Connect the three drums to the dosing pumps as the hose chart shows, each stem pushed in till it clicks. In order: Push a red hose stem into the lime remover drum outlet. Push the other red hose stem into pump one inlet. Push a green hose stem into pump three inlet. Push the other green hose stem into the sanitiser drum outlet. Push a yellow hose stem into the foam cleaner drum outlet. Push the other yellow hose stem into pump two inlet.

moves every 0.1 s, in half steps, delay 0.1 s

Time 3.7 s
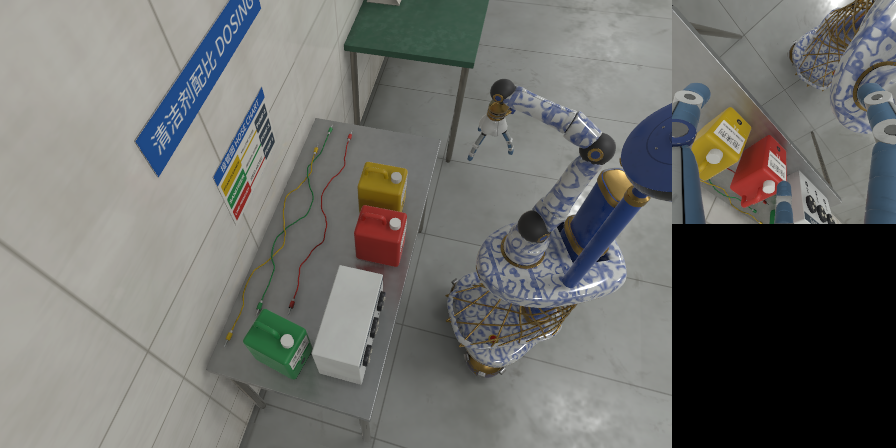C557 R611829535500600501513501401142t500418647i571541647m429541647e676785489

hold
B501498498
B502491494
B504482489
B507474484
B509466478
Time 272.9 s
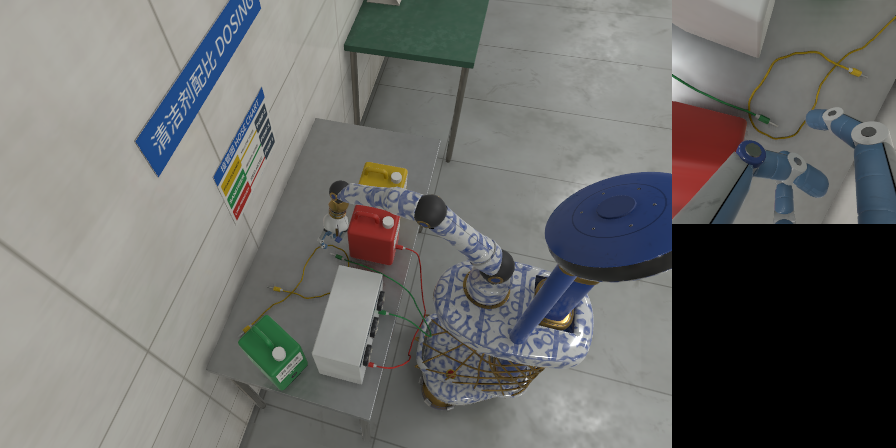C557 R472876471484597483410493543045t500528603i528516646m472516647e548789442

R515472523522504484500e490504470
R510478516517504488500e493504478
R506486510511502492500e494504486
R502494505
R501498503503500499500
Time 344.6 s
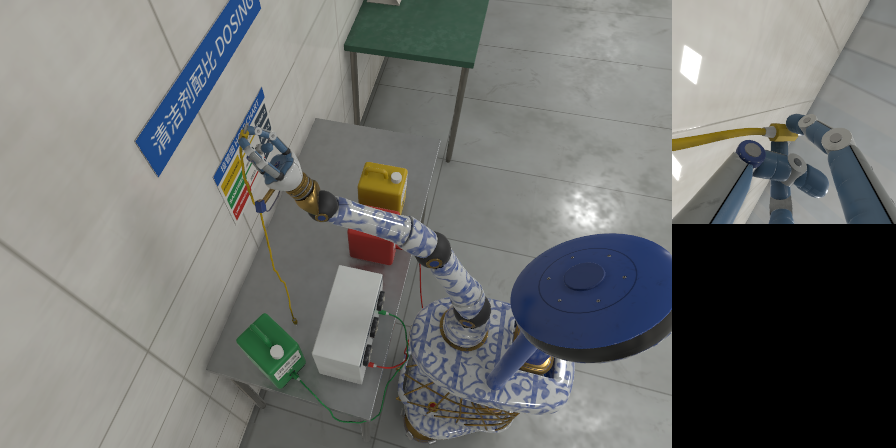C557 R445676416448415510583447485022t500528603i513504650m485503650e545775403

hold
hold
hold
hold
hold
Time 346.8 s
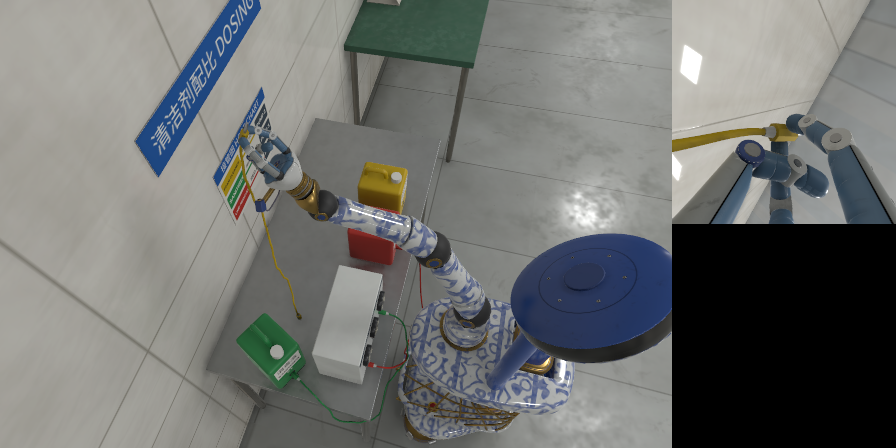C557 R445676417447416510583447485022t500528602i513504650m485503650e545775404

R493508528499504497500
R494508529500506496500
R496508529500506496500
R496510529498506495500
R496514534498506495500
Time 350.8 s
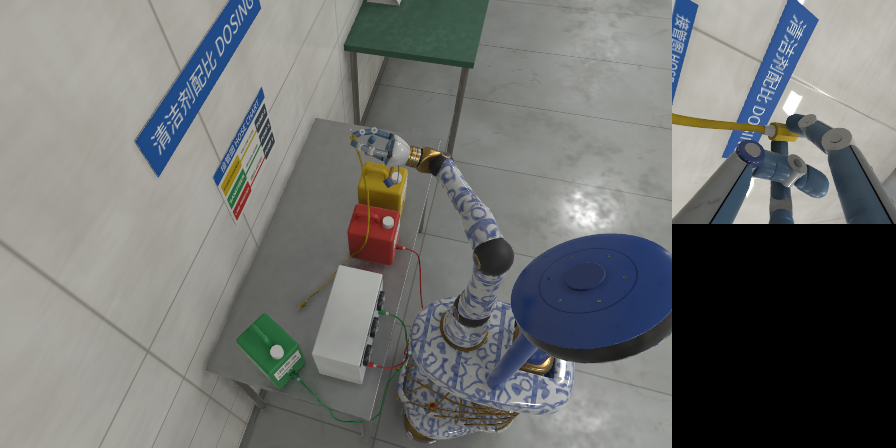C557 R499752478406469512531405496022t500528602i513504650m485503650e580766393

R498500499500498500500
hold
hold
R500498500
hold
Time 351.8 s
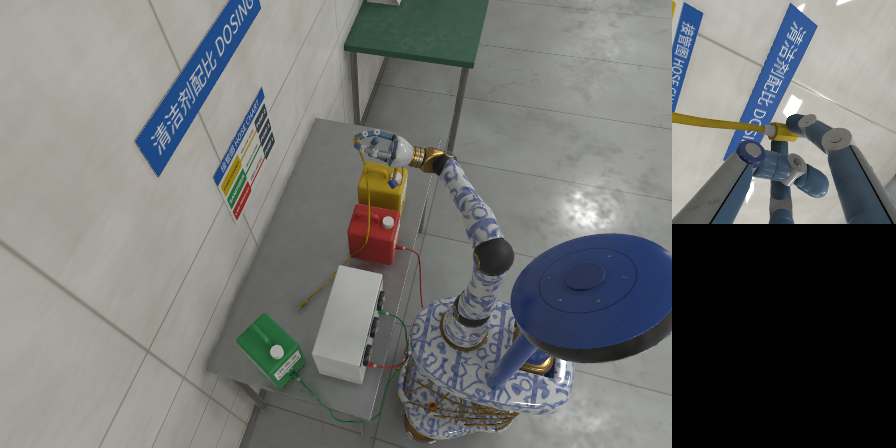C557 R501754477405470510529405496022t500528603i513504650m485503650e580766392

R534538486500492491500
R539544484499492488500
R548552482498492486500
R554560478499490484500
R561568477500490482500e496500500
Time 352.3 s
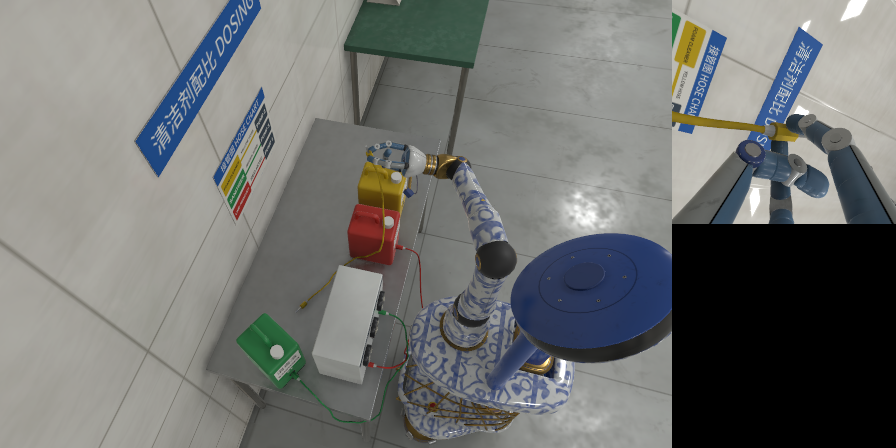C557 R511765473402479505521402499022t500528602i513504650m485503650e582766390

R563574478501490480500
R562578480501490480500
R561582482500490478500
R559584485500494478500
R558584487501496476500
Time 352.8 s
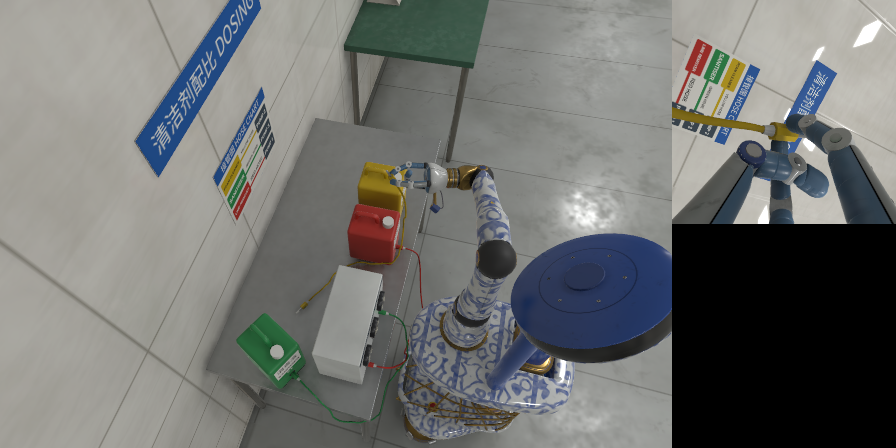C557 R527785467400495497505400500022t500528603i513504650m485503650e582766391

R556586491501496476500
R556590495501496476500
R553590502501498476500
R552592504500500473500
R549592509500502473500
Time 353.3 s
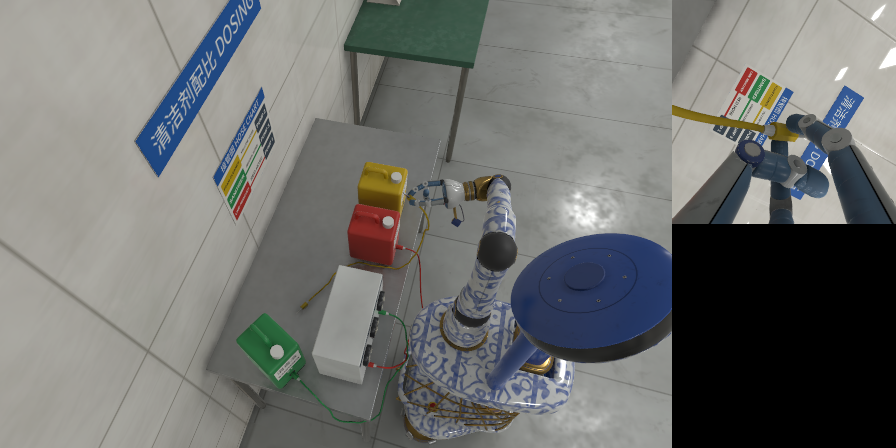C557 R542808465401514496486401499022t500528603i513504650m485503650e583766397

R546590515502504474500
R545590521500504473500
R544590524500504473500
R538590531501506471500
R536590536501508471500
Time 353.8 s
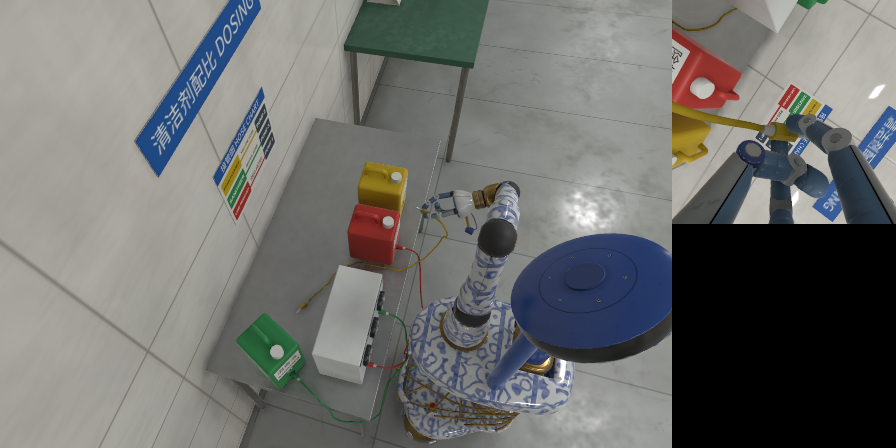C557 R554833470407536499464407499022t500528602i513504650m485503650e585767407

R534586540498508472500
R534582544498508472500
R529576544499508475500
R523570543500510478500e509514536
R519560539499508479500
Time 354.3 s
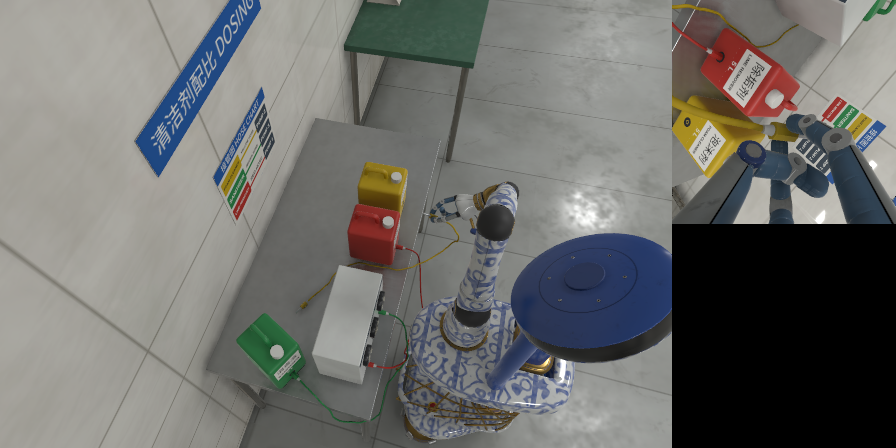C557 R564856480417556504444417503022t500528603i513504650m485503650e587771420

R518552536500508482500
R513542531499506484500
R510534525499506488500
R508526520500506491500
R506520514499504493500
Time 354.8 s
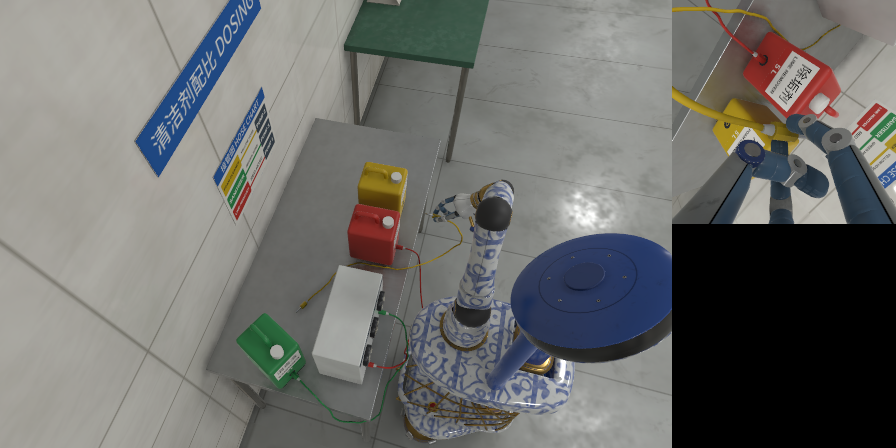C557 R568870489426567507433426507022t500528602i513504650m485503650e588775429

R503510508500502496500
hold
hold
hold
R501508507499502497500
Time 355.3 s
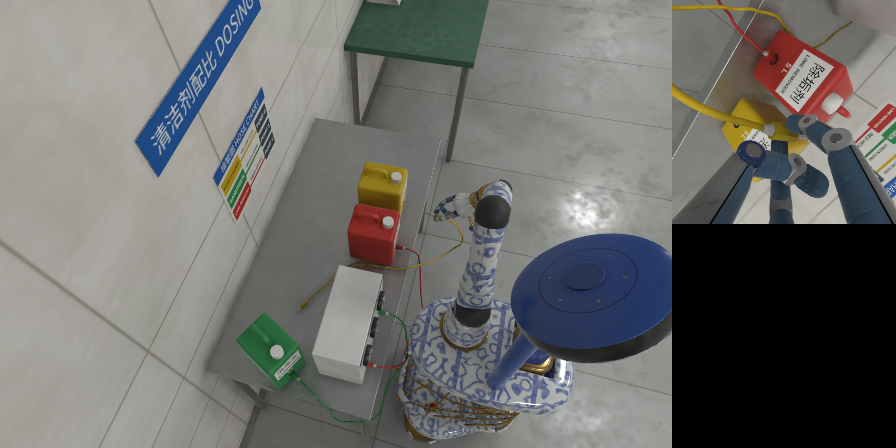C557 R569872491428569509431428508022t500528602i513504650m485503650e588775430

R503518513500502496500
R501528521499502493500
R502536528499504493500
R501544534498504490500
R501554541499504488500
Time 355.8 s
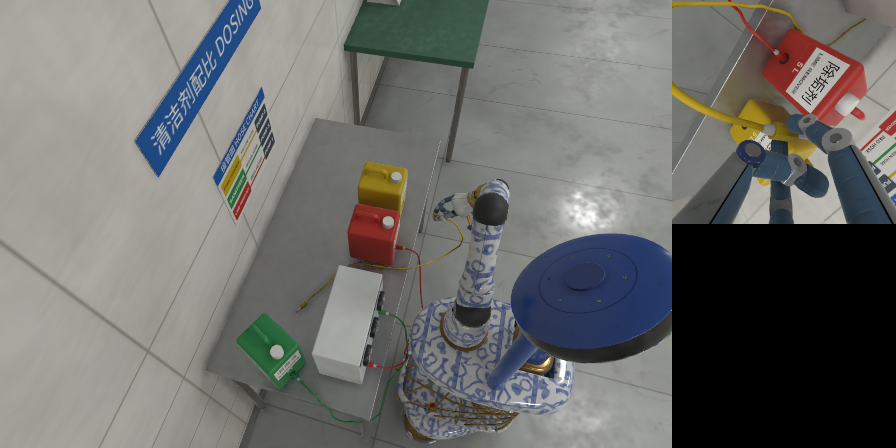C557 R569878496431572510429431510022t500528603i513504650m485503650e587778435

R500562549499506488500
R495568554498508486500
R491574558498508486500
R486576558498508486500
R484574557498508486500e485548551
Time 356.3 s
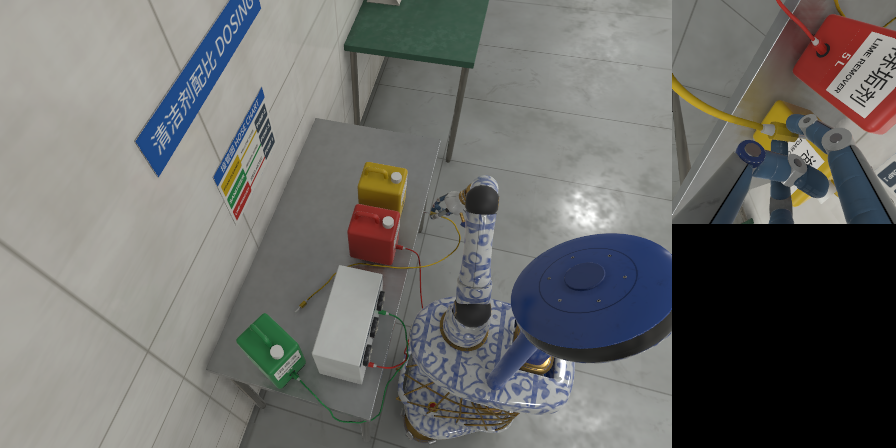C557 R569895508440579511422439515022t500528602i513504650m485503650e585787448

R480570553500506487500
R479562545499506488500
R477556540500506491500
R477544533501504494500
R480536526501504494500
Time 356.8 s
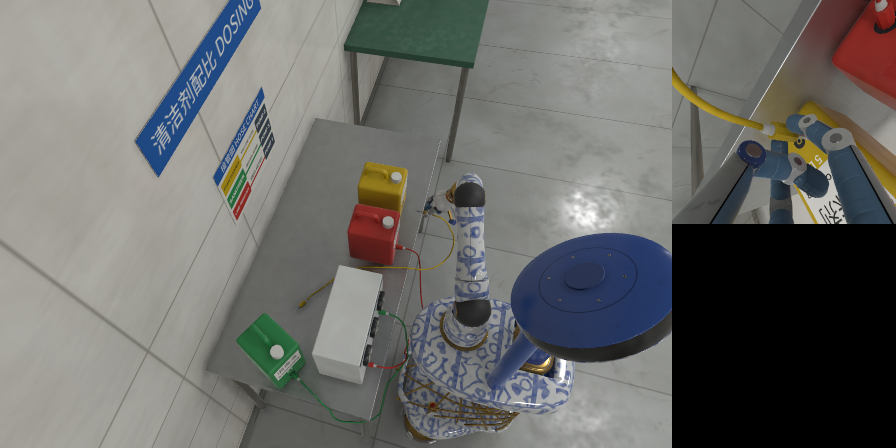C557 R564913522449585511417448520022t500528603i513504650m485503650e580800460

R484526519500504496500
R489518512
R495510506501502498500
hold
hold
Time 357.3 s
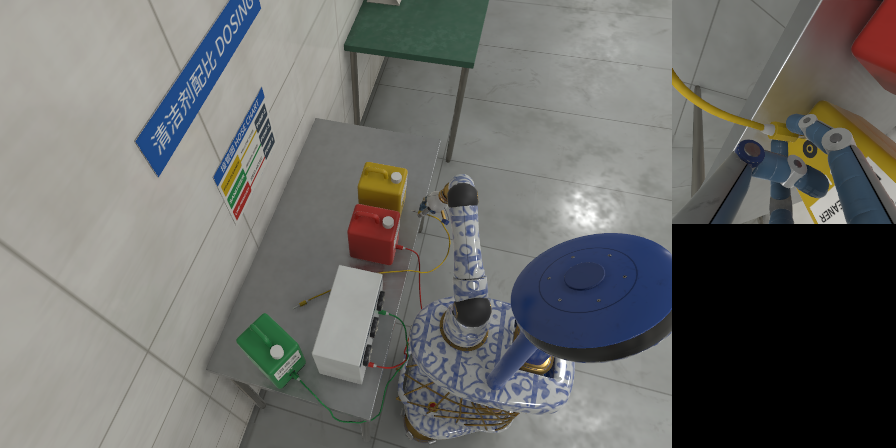C557 R560920526452587512416450522022t500528603i513504650m485503650e577806464

hold
hold
hold
hold
R492502516499498497500
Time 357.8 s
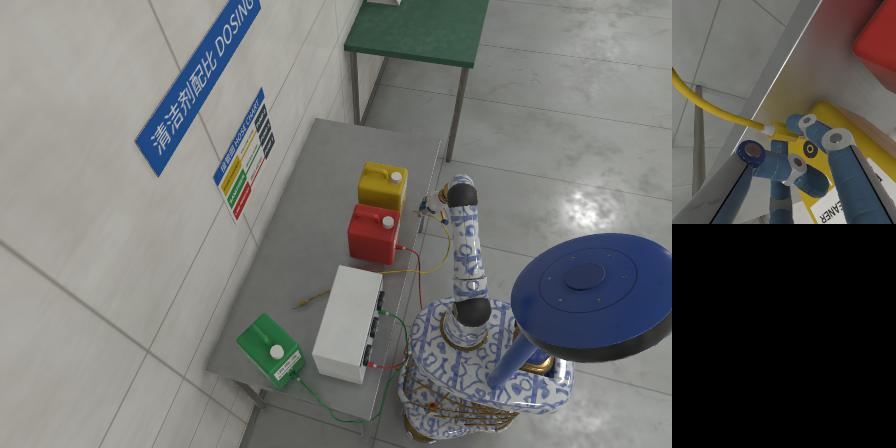C557 R560920526452587513416450522022t500528602i513504650m485503650e577806464

R485504530496498494500
R479506537496500491500
R480506535498500490500
R485506530499500493500
R487504525501500494500
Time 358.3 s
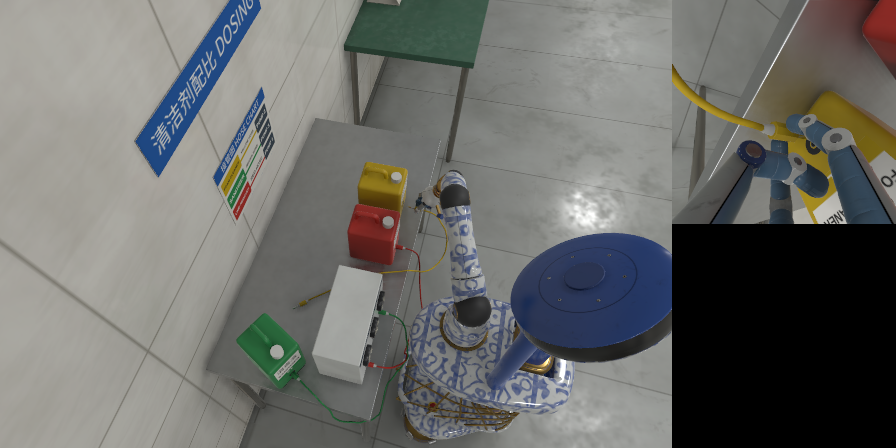C557 R557921533457590510413456522022t500528603i513504650m485503650e571811466

R493500514500500496500
hold
hold
hold
hold
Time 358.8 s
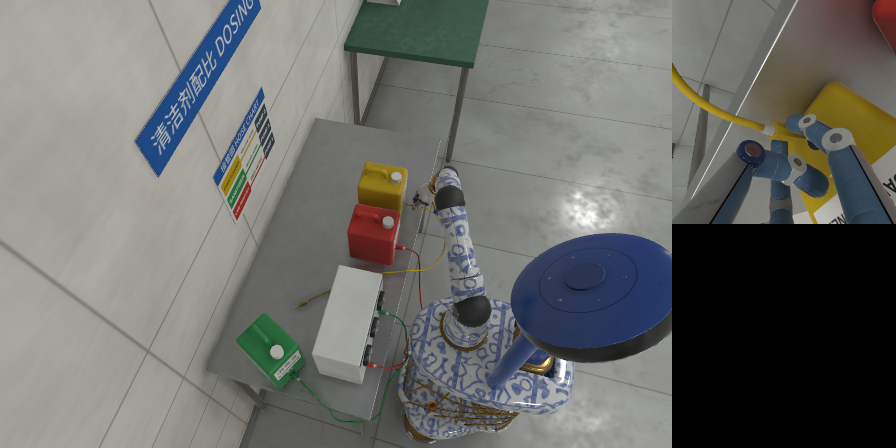C557 R555921536460591510412458522022t500528603i513504650m485503650e569814467

hold
hold
hold
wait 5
R497500501501500503500
R496502500503500504500
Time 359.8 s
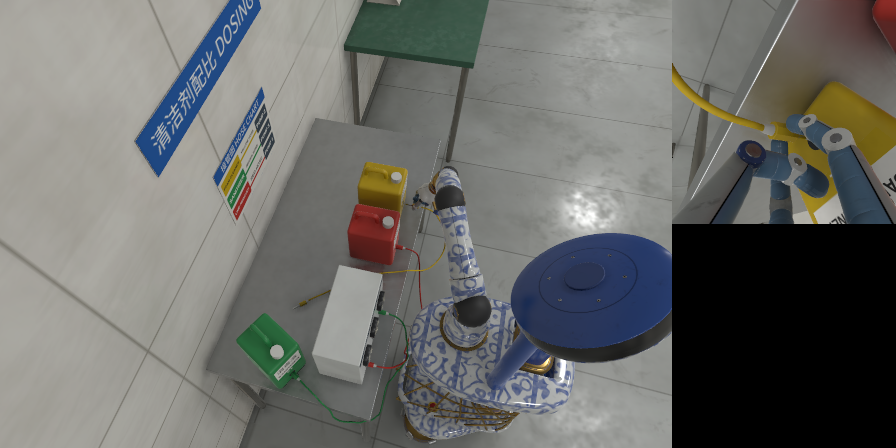C557 R555921536460591510412458522022t500528602i513504650m485503650e569814467

R493502501
R490500502
R487498503
R487498503
R487500504
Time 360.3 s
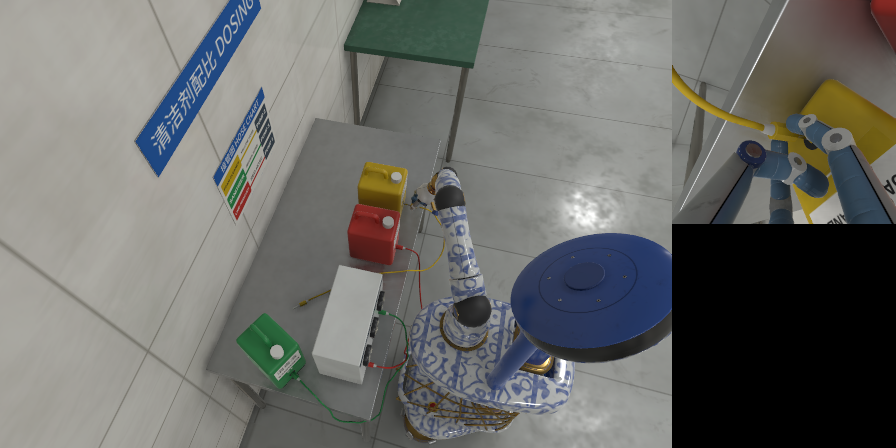C557 R553921537458590511413457522022t500528603i513504650m485503650e569814467

R487500504
R489500504
hold
hold
R500498500
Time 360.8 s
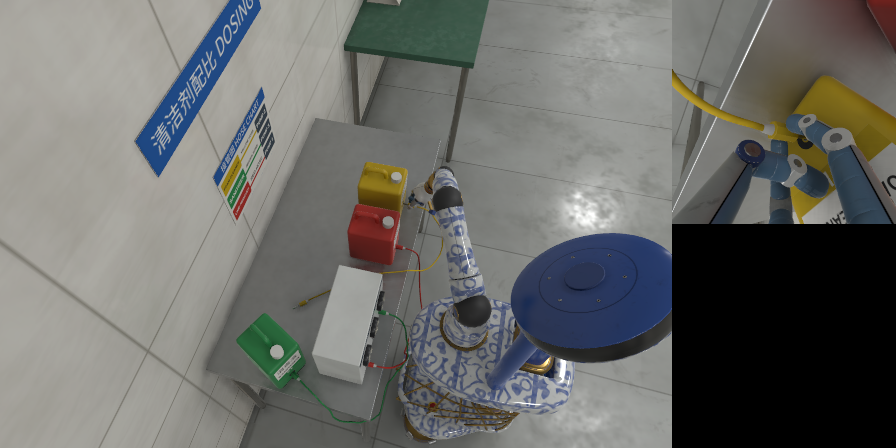C557 R551922537458590511413457522022t500528603i513504650m485503650e567815467

hold
R497498501
R495500502
R492500503
R492500503
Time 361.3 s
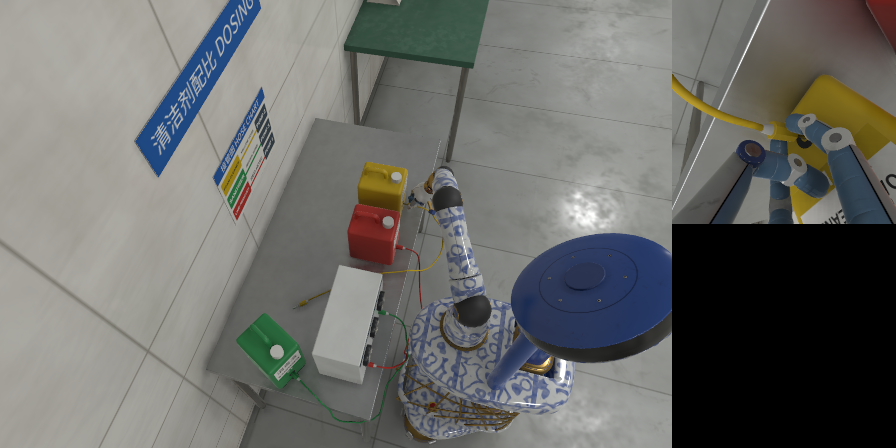C557 R550921538458590511413457522022t500528602i513503650m485502650e567815467

R493500501
hold
hold
hold
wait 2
R492498503
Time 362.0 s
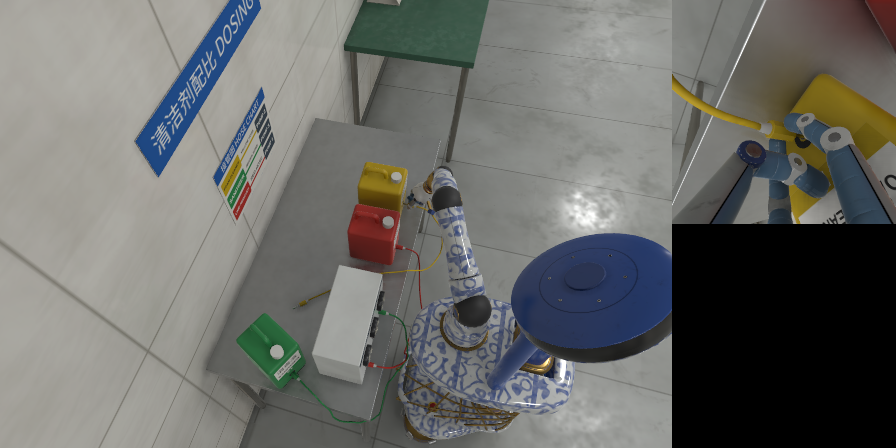C557 R549921538458590511412457522022t500528602i513501649m485501650e566815467

R489498504
R487500503
R485500503
R485500503
R490500502e504502502
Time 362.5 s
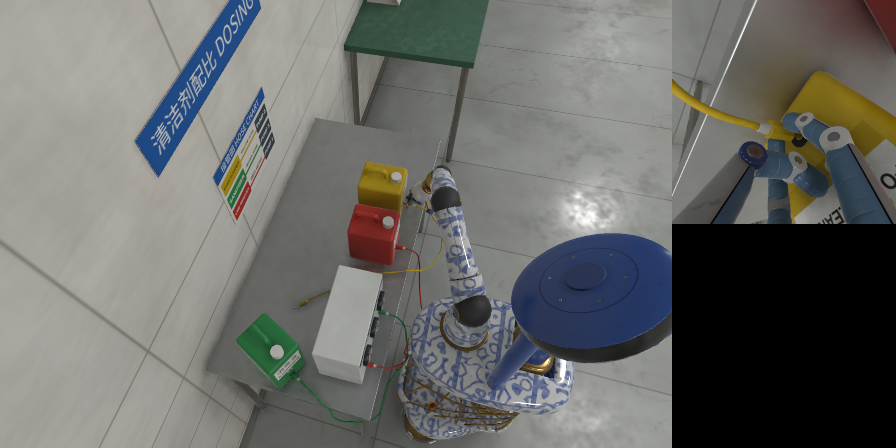C557 R548921538458590511413457522021t500528602i513500649m485499649e565815467

R495500502
R498500499
R500500500
hold
hold
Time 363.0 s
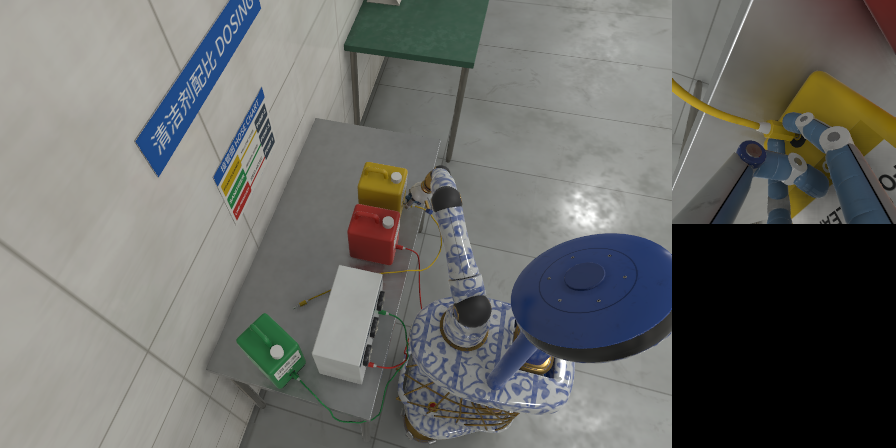C557 R547921538458590511412457522021t500528603i513500649m485499649e566815467

hold
Rt500500498i506504500m494504500
Ri509505499m491505499
Rt500500499i509505499m491505499
Ri510507499m491507499
Rt500500502i505507500m496508500
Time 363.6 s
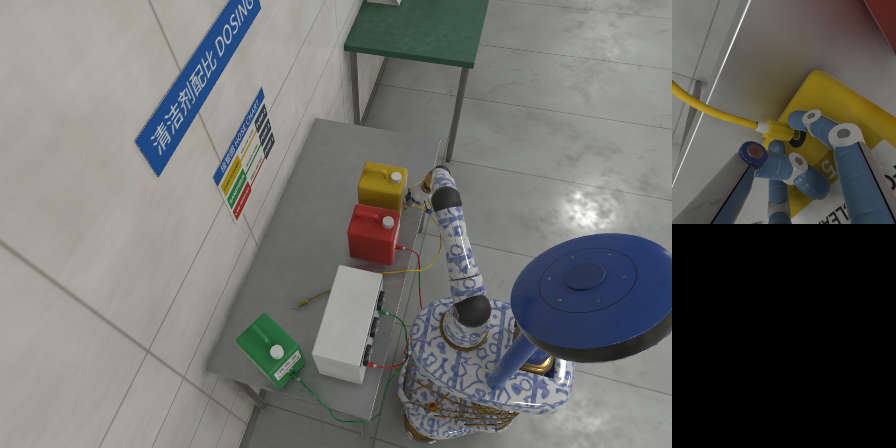C557 R547921538458590511413457522030t500528601i519504648m479503648e566815467

Ri502507500m499507500
Ri499505499m502505499
Rm502503499
Rm501502499
Ri500501500
hold
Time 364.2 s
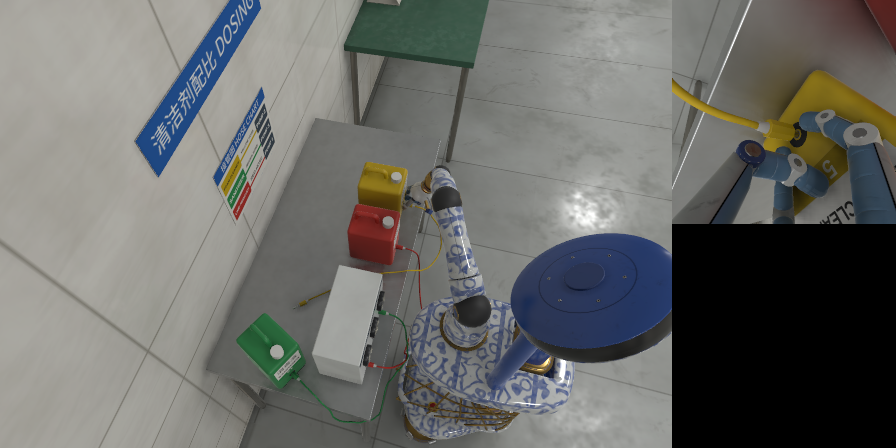C557 R547921538458590511413457522037t500528603i523513647m477512647e566815467

hold
R514504494500504504500
R530510490502506510500
R537512490504504511500
R531510491502504510500
R518506496
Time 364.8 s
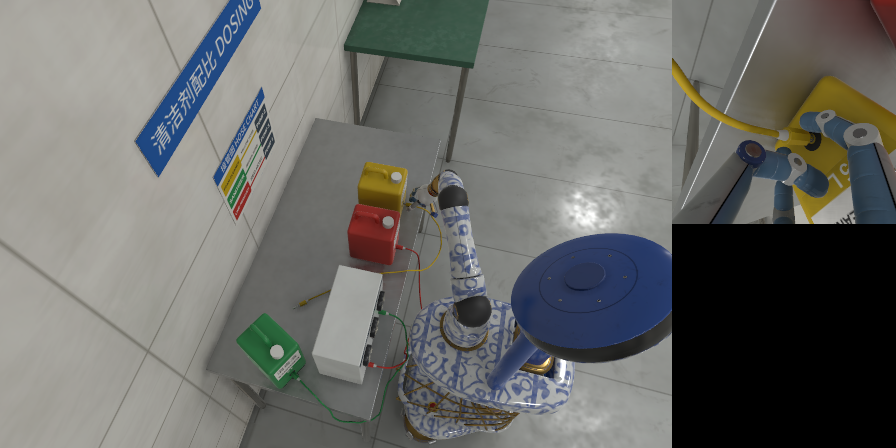C557 R553923537453587514416451524038t500528603i523513647m477513647e571815468

hold
hold
hold
Ri489494500m510495501
Ri487493498m513493498
Ri487492497m514492497
